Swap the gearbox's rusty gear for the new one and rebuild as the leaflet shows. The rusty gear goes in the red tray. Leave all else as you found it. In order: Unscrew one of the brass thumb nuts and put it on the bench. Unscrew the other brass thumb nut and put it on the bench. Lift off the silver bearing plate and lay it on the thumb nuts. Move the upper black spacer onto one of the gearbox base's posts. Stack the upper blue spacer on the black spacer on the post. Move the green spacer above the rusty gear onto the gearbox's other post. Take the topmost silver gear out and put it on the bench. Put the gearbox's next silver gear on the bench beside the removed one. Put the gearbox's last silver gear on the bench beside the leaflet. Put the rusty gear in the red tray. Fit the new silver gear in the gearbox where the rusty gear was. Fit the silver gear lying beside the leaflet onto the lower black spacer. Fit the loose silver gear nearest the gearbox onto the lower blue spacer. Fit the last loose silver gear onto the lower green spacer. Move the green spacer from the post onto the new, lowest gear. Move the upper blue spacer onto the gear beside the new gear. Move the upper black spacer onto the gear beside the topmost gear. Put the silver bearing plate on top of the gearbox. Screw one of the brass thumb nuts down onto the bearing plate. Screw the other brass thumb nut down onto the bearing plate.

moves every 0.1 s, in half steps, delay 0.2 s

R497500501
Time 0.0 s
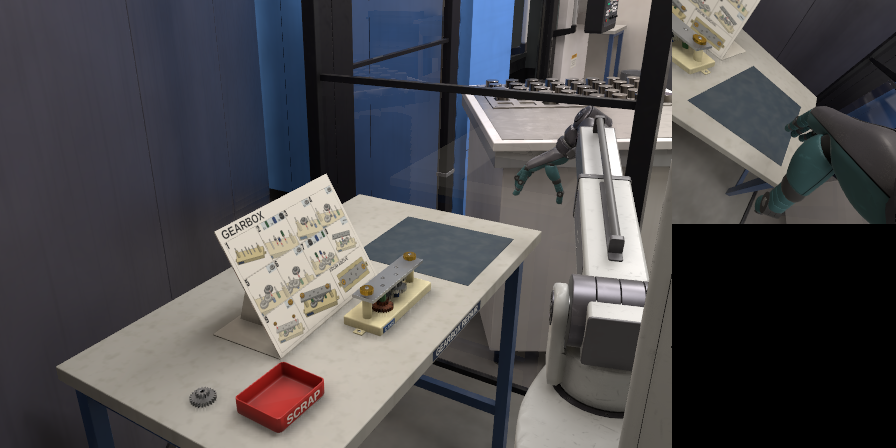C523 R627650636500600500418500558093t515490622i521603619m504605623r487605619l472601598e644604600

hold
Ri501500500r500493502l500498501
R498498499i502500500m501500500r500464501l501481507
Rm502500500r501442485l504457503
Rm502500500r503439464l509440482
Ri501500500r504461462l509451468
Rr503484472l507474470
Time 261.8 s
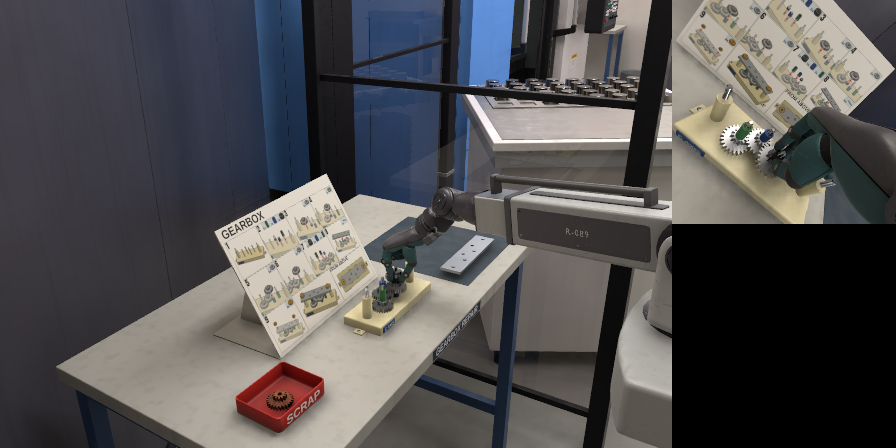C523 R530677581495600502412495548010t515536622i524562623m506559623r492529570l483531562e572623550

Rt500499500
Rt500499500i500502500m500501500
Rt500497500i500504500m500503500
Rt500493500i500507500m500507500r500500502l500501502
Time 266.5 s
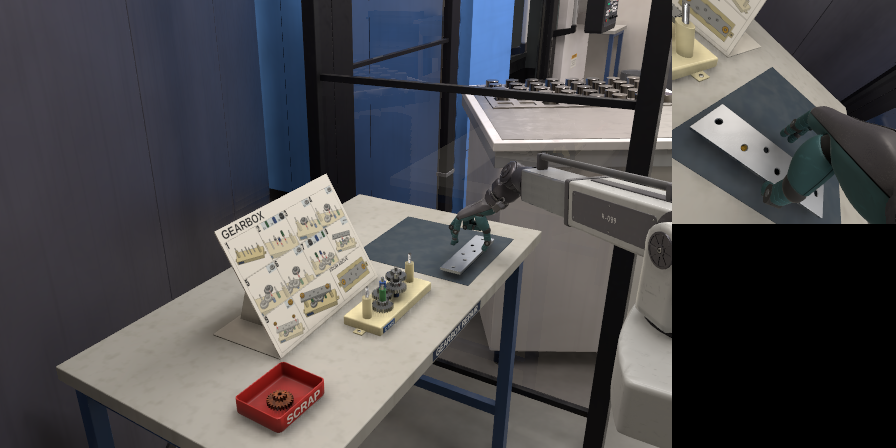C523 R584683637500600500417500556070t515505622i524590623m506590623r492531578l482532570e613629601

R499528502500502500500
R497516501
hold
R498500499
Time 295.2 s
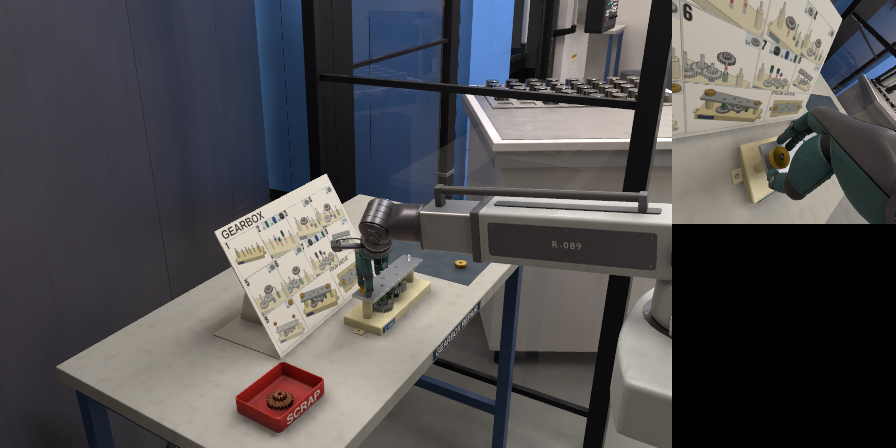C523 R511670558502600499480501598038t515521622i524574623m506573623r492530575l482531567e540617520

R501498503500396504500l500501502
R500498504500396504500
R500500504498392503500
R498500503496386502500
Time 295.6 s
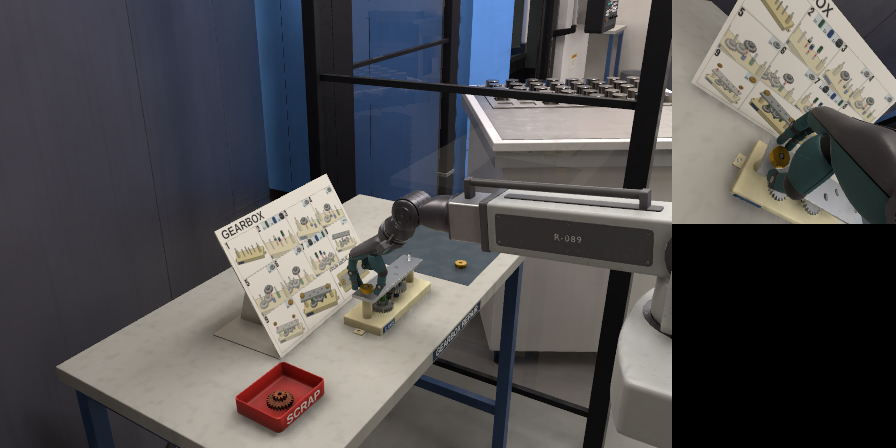C523 R511670558502600500417501555038t515521622i524574623m506573623r492531578l482532570e554617530

R498498503496384502500
R498498503496384502500
R499498502497382501500
R499498502497382501500
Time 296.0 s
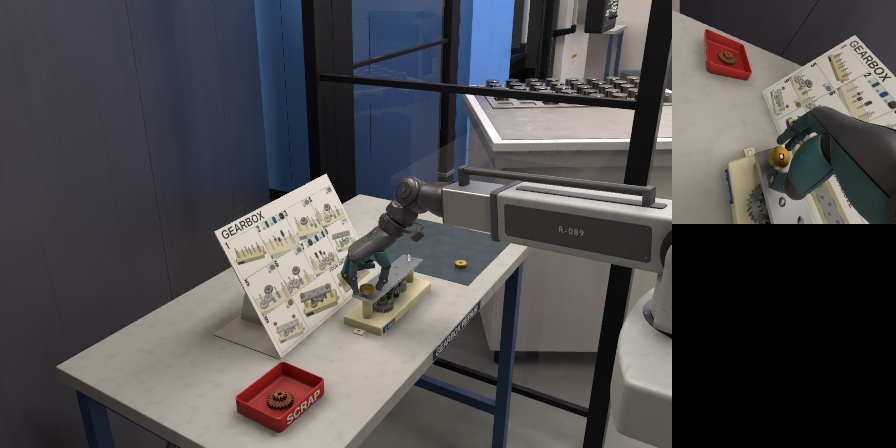C523 R511670559501600501403501477038t515521622i524574623m506573623r492531578l482532570e553617550

R499500502498382499500
R499500502498384499500
R498498503497398498500
R498498503497424498500
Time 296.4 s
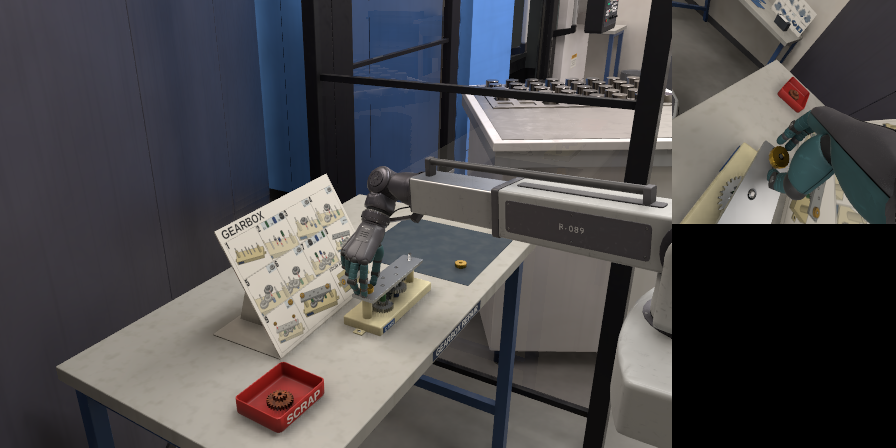C523 R511670559499600502453501412038t515521622i524574623m506573623r492531578l482532570e538617566

R499500502499454497500
R500500500499480497500
hold
hold
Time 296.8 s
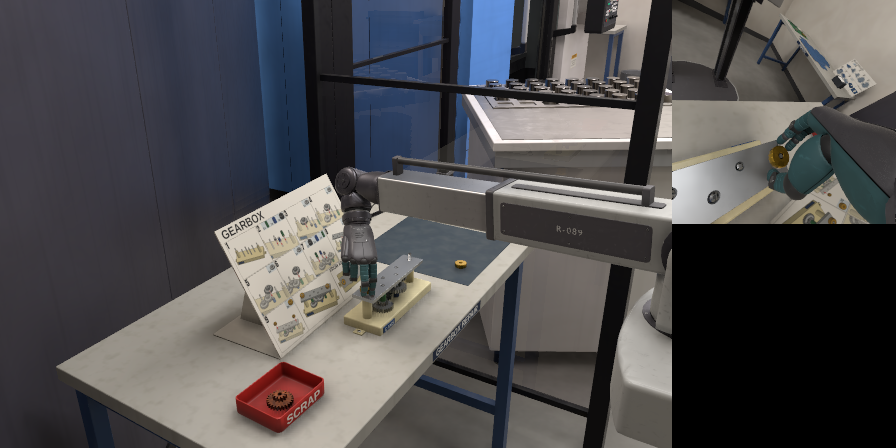C523 R511670559499600500509500400038t515521622i524574623m506573623r492531578l482532570e523618569

R499500502500502500500t500501500i500495499m500499500
R499500502500504500500t500505500i500492499m500496500
R500500500500504500500i500493500
R500500500500504500500t500504500i500497500m500496500
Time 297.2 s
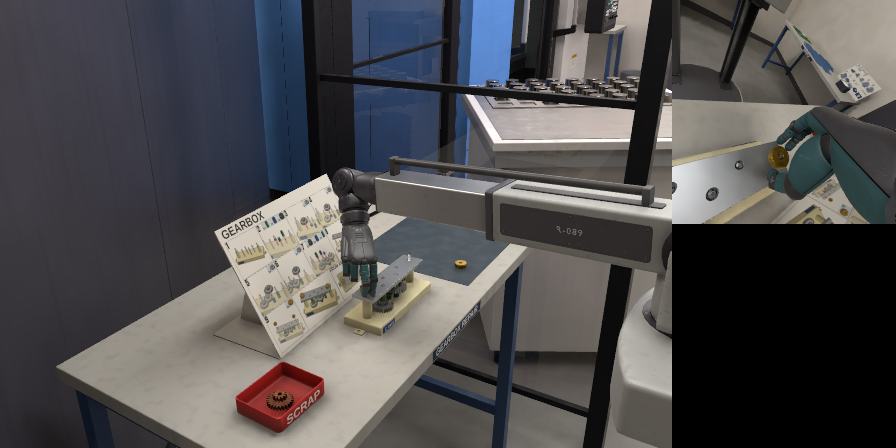C523 R511670559500600500511500401037t515521622i524573623m506573623r492531578l482532570e522618569

R501500503500504500500t500504500i500503500m500496500
R501500503500508500500t500499500m500496500
R500500500500528500500t501500500i500498500m501500500
R500502500500552500500t501507498i499494499m500497499r500500499l501500499
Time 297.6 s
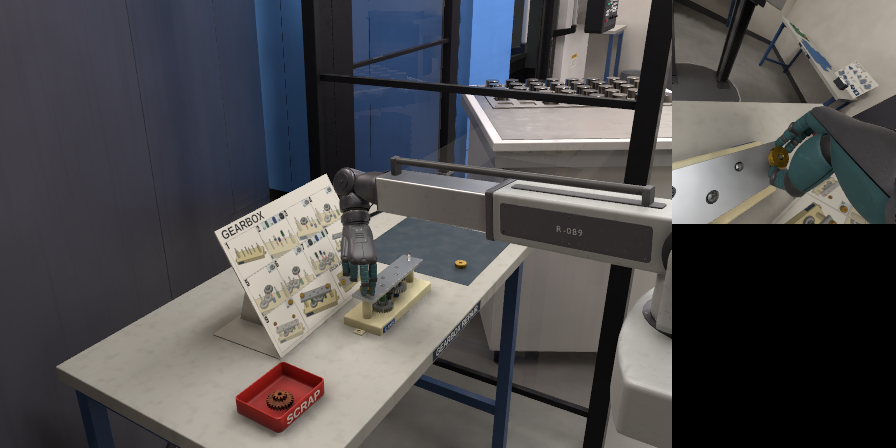C523 R511670559500600500508500400028t515525622i524569623m506569623r492531578l482532570e523618569

R502502501500580500500t501514496i499491499m500495498r500499496l501499496
R501500503500604500500t502519494i499490498m500492497l502499496
R500500500499614502500t503517495m500492497r500499496l502499496
R500500500499616502500i498490498m500491497r500499496l502500496
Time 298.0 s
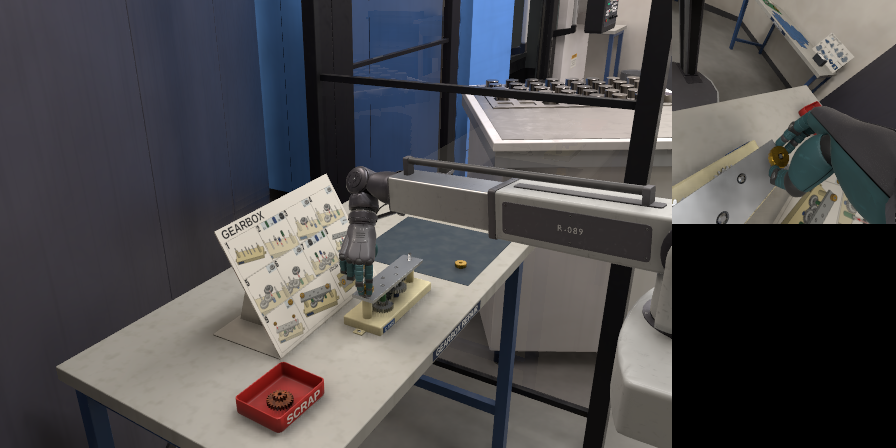C523 R511670559500600501472501404026t514527621i524568623m506568623r492531577l482532569e532618568

R500500500502616501500t503517495r500499496l501499496
R500500500502618501500r500499496l501499496
R500500500502618501500m499493498r500499496l500499496
R500500500502616501500r500499496
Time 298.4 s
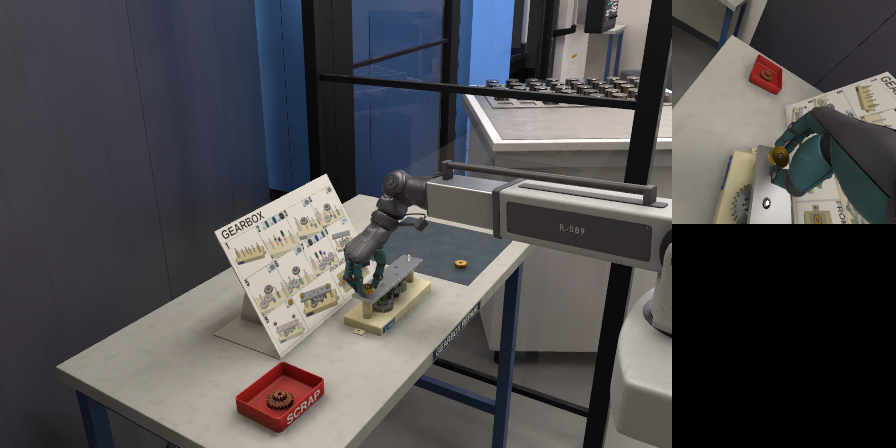C523 R511671559501600500410501457025t514527622i524567623m507567622r492529572l484531563e550617556

R500500500502612501500t504518494r500499496l500500498
R500500500502608501500m500492497r500499496l500501498
R500502500503606499500
R499502502503606499500
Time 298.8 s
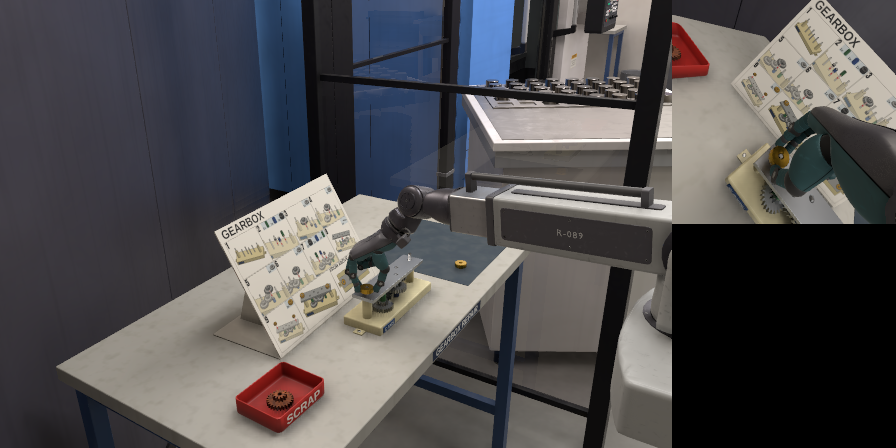C523 R511670559501600499408501538025t514528622i524567623m506567622r492528568l483530559e555617535

R497500501503608499500t503517495r500501498
R497500501504612498500
R499502502502616497500
R499500502501618498500r500501498l501500500
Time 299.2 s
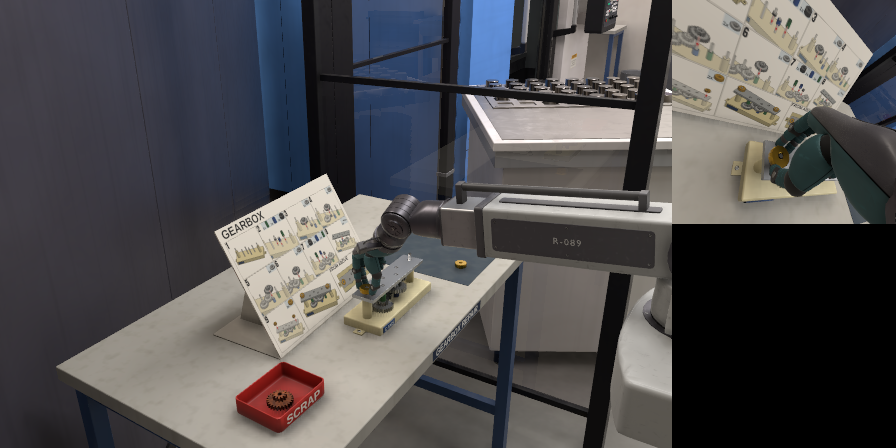C523 R511670559499600498461501592024t515528622i524567623m506567622r492528566l483531557e546617521

R498500503501618498500
R498500503499618497500
R499500502499616497500
R499500502498616496500
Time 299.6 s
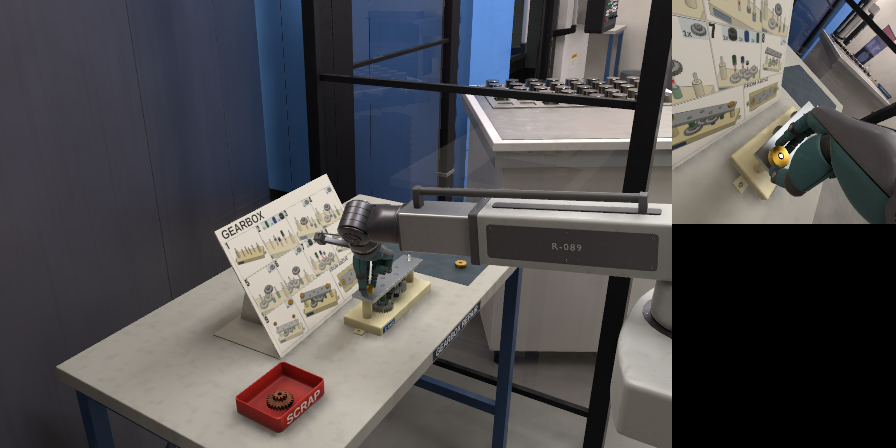C523 R511671559498600500543501590025t514527622i524567623m506567622r493529564l483531557e525617520

R498500503498600496500
R498500503498574496500
R501500503499544497500
R501500503
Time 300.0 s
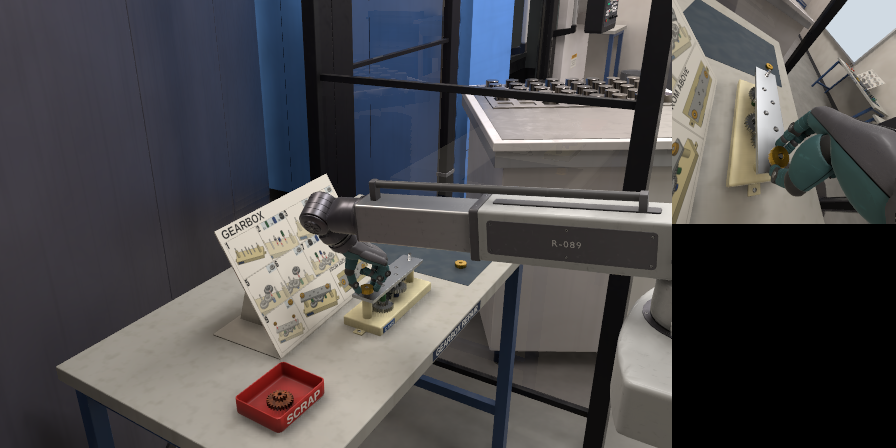C523 R511671559499600500595501531024t514528622i524567623m506567622r493529564l483531557e507618534

hold
Rt504514495i499491498m500494498r499500498
Rt504511497i499493499m500495499
Rt502505499i500497500m500498500r500500499
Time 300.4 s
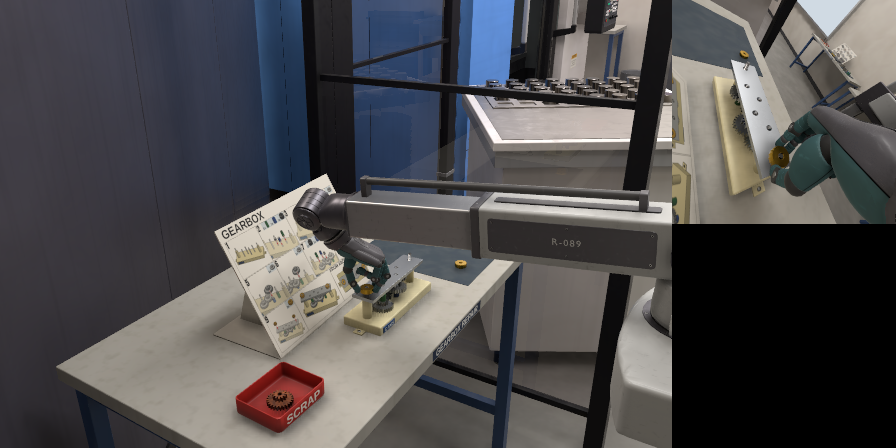C523 R511671559500600500599500512025t514527622i524567623m506567622r492529564l483531556e505618538

R501500503500498500500t500501500i499500500m500500499r501500500
R501500503500496500500t499500500i500501500m500500499
R499500502500496500500t500500499m500501500
R499500502500482500500t500499500i500501500m500501500r499500500
R501500503500460500500i500502500m500502500
R502500501499430502500t500495500i500505500m500505500r499500501l500500502
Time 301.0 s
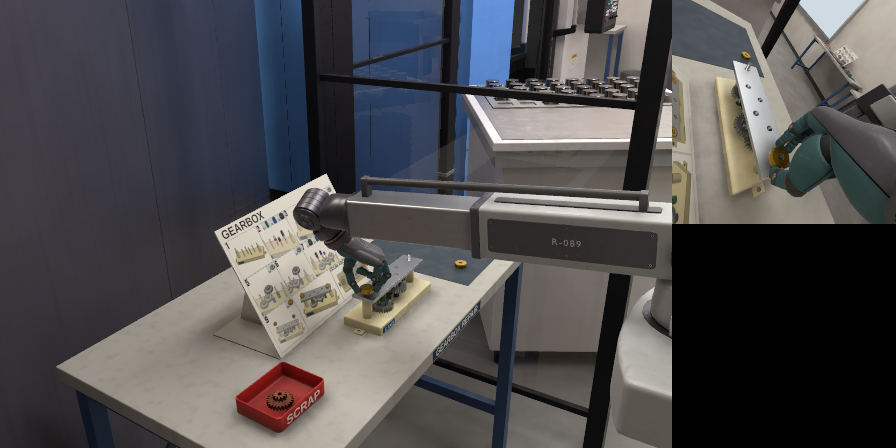C523 R511670559500600500599500514028t514526622i524569623m506568622r493529565l484531557e505618538

R500500500499404502500t501496500m500505500r499500503l500499505
R500500500500388500500m500503501r499501509l499501506
R500500500502384501500t501500500l500500507
R500500500502382501500l500501508
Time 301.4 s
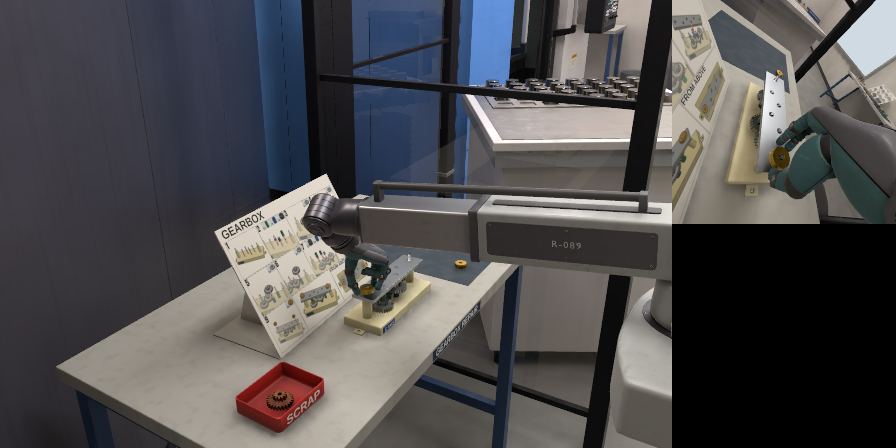C523 R511671559500600499581501558036t514522622i524573623m506573623r492529566l483531558e512618528

R502498501502382501500r500502505l500501508
R502498501501384503500r500501503l500501502
R500500500501384503500r500501502l500501502
R502500501501388503500l500501502
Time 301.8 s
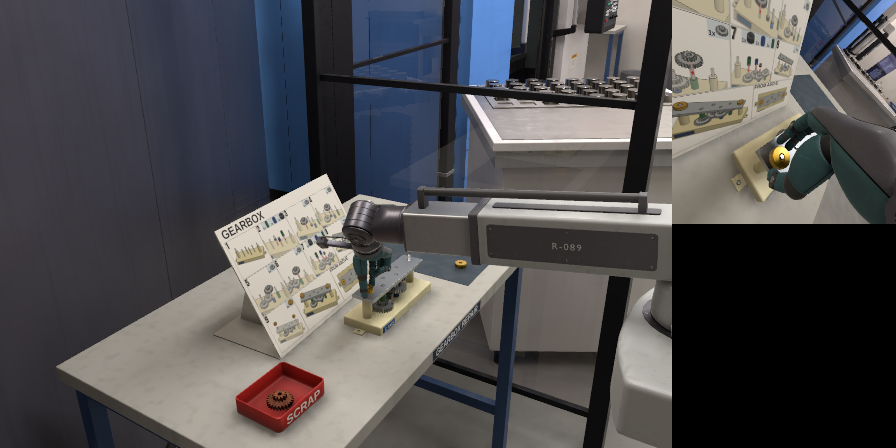C523 R511671559501600499510501600037t515522622i524574623m506574623r492530576l483531567e532617519

R501498503500394504500
R501498503500396504500
R501498503498396503500
R500500504498394503500l500500501
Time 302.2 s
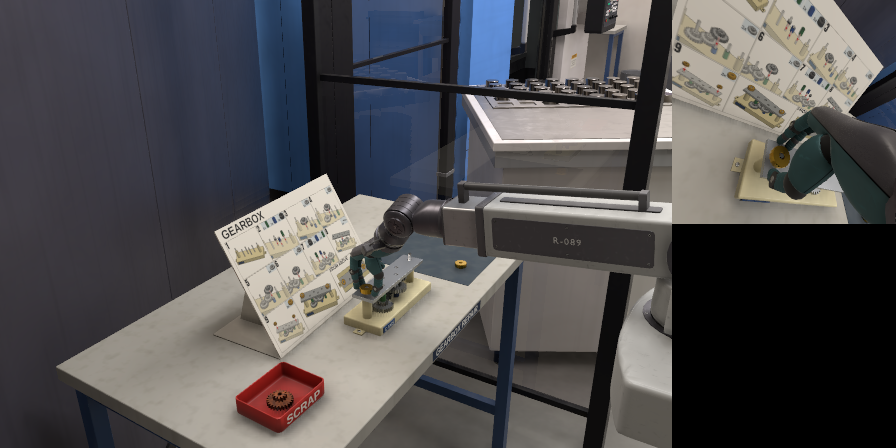C523 R511671558502600500434501575037t515522622i524574623m506574623r492531578l482532569e551617525

R498500503498388503500
R498498503498386503500
R498498503497384501500
R498498503497382501500
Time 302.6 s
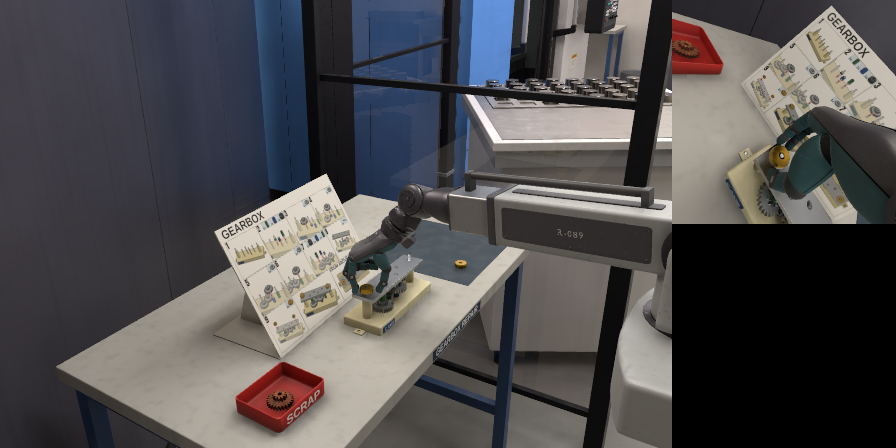C523 R511671558501600501400501507037t515522622i524574623m506574623r492531578l482532570e555617542

R499498502497382501500
R499498502496384500500
R499498502497382498500
R498498503497388498500
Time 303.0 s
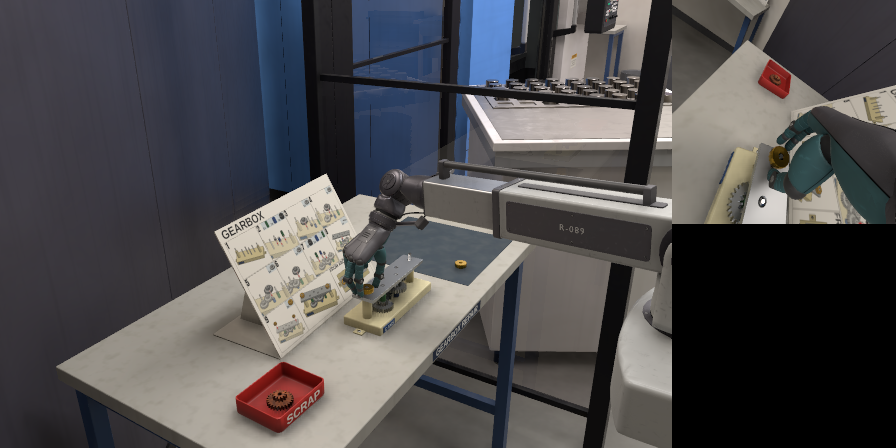C523 R511671559500600502429501430037t515522622i524574623m506574623r492531578l482532570e545618561

R499500502498414499500
R497500501498442499500
R499498502499470497500
hold
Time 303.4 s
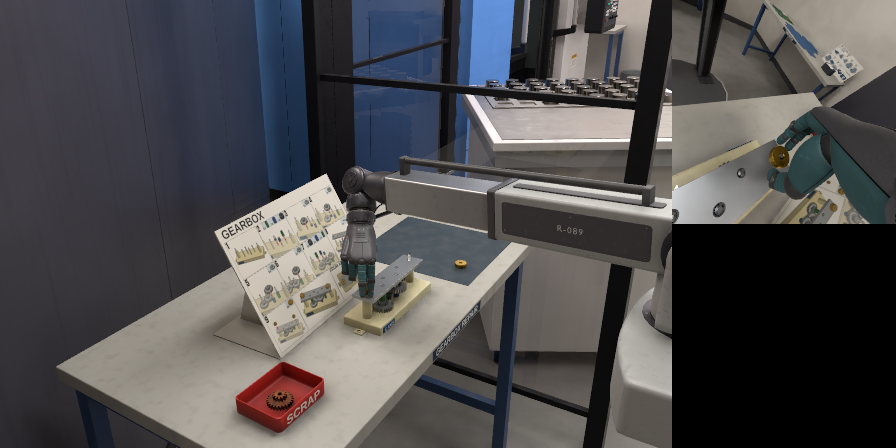C523 R511671559499600501498501400037t515522622i524574623m506574623r492531578l482532570e526618569

R500500500
hold
hold
Ri500497500m500498500
R499500502500502500500t500504500i500493499m500495499
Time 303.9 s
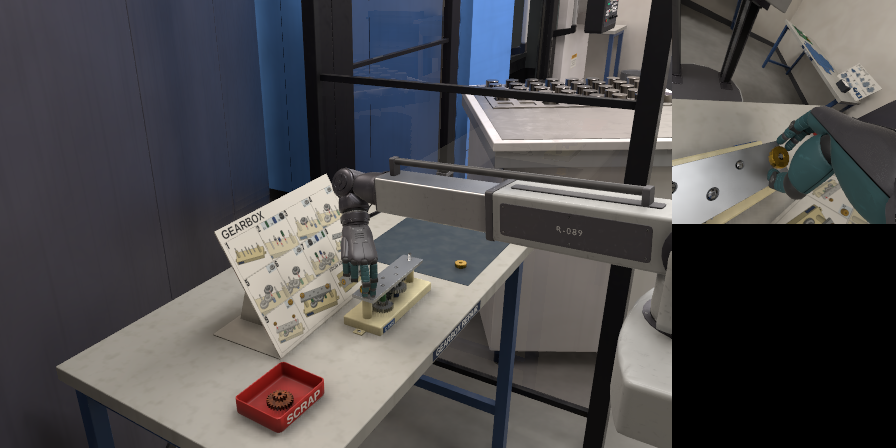C523 R511670559500600500511500401037t515522622i524574623m506574623r492531578l482532570e522618569

R499500502500504500500t500505500i500492499m500494499
Ri500493500m500494500
R500500500500504500500t500504500i500501500m500495500
R500500500500504500500t500501500i499500500m500499500
R501500503500508500500t501508498i499497499m500498499r500500498l500500499
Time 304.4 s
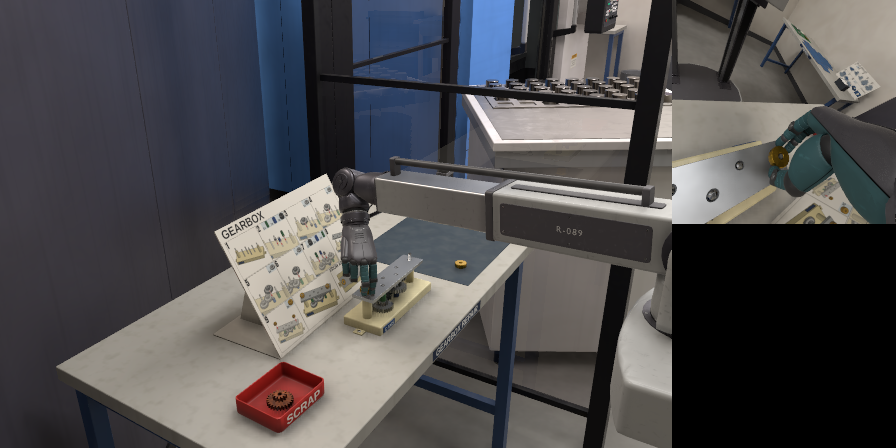C523 R511670559500600500509500400028t515526622i524568623m506569623r492531578l482532570e522618569

R501500503500528500500t502513496i499493498m500495497r500499496l501499496
R499500502500552500500t502511497i499494499m500495498l502499496
R500500500500580500500t502511497i499494499m500494498r500499496l502500496
R502500501499602502500t502513496i499493499m499493498r500499496l502500496
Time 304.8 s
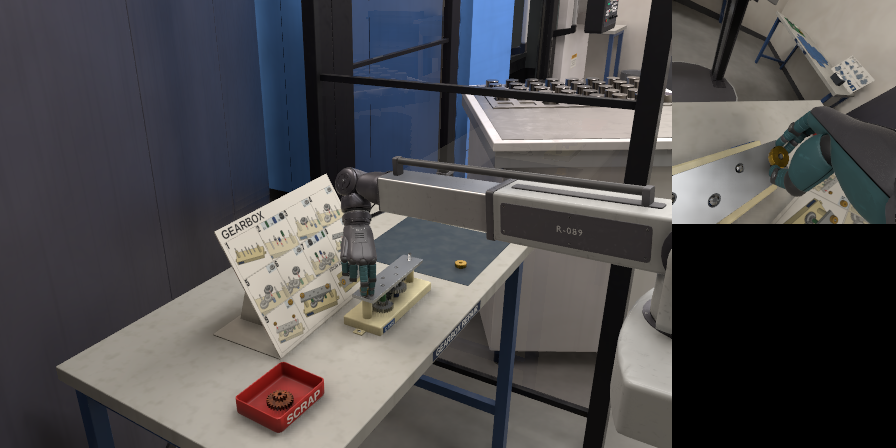C523 R511670559500600500499500400026t515527622i524568623m506568623r492531577l482532569e525618569

R500500500499614502500i499492498r500499496l501499496
R500500500499616502500t502515495i499491498m499492497r500499496l501499496
R500500500502616501500t502516495m500492497r500499496l500499496
R500500500502616501500r500499496
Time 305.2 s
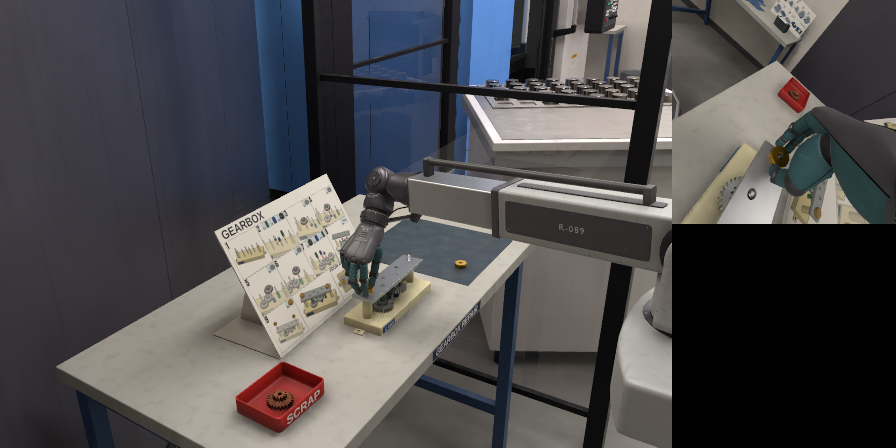C523 R511671559501600500436500424025t515527622i524567623m506567623r492530572l484531563e542618564

R500500500502616501500r500499496l500500498
R500500500502616501500r500499496l500501498
R500500500503612499500
R500500500503608499500
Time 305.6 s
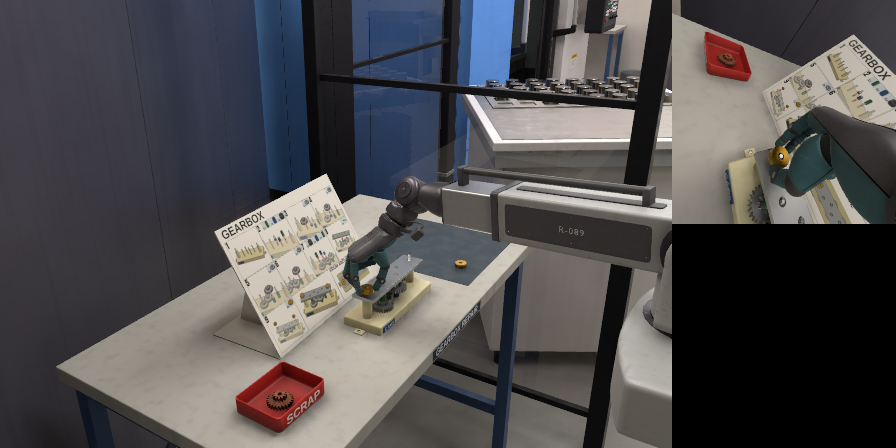C523 R511671559501600499400501498025t515527622i524567623m506567622r492528568l484530559e555617545

R500502500503606499500r500500497
R499502502503604499500
R499500502503608499500
R499500502504612498500
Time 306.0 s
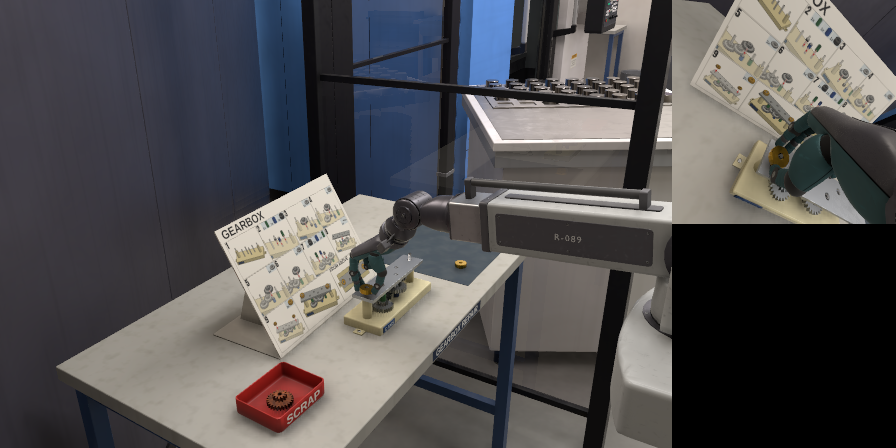C523 R511671559500600498429501571025t515528622i524567623m506567622r492528566l483531557e552617527

R499502502502616497500
R499500502502616497500
R498500503500618496500
R498500503499618497500
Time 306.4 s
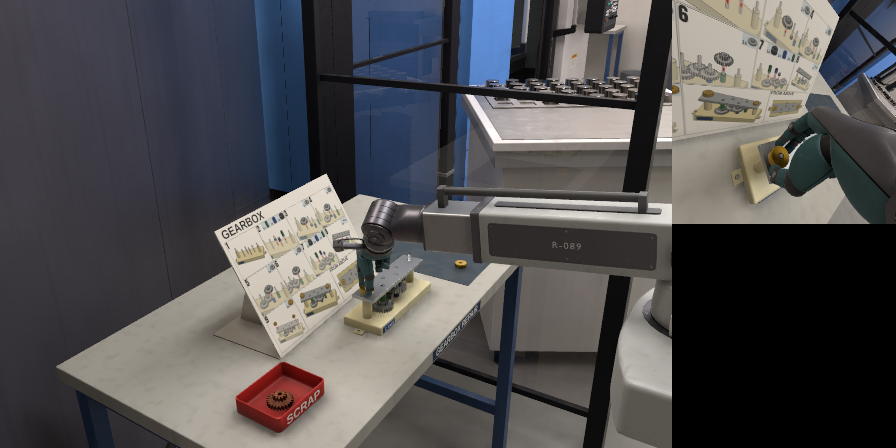C523 R511671559499600499502501600025t515528622i524567623m506567622r492528565l483531557e536617519

R499500502499616497500
R499500502498616496500
R499500502498600496500
R500500504498572496500
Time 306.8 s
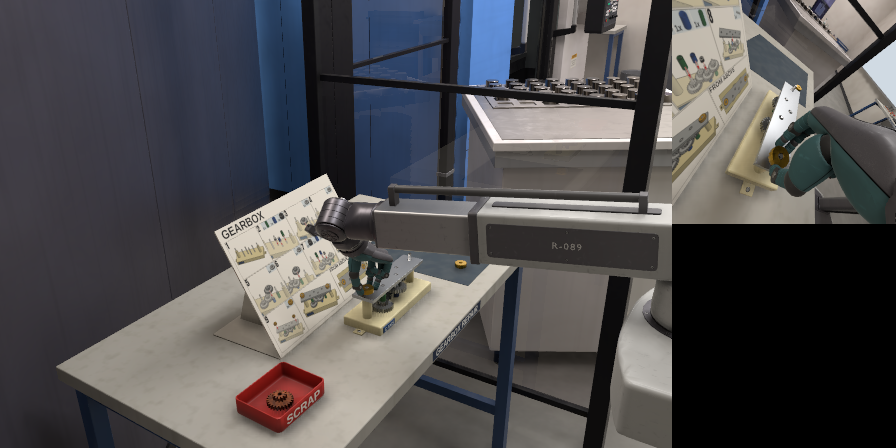C523 R511671559498600500577501564025t515527622i524567623m506567622r492528565l483531557e514618526

R501500503498542496500
R501500503498518499500
hold
Rt503511497i499495499m500495499r500501498
